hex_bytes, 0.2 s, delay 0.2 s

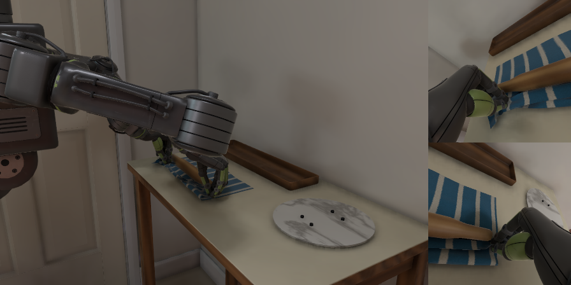R -7 376 862, 0 100 1, 99 0 11, 0, tips 14 41 125, 22 50 126, 4 49 125, -13 47 122, -27 49 109. L -156 375 1106, 16 97 18, -63 24 -73, 0, tips 15 -43 125, 22 -50 126, 4 -47 126, -12 -47 122, -28 -49 110. Base. Camera 396, 0 28 96, 100 0 0

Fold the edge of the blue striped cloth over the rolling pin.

7F07E8773800800800FFF80085A7CD7F07C27E47FE7EE7EA8008008008008008007FD7EF78C7907FE7E3FFF80E7A37DA7F882B7E97FD81E7F8800800800800800800800800800
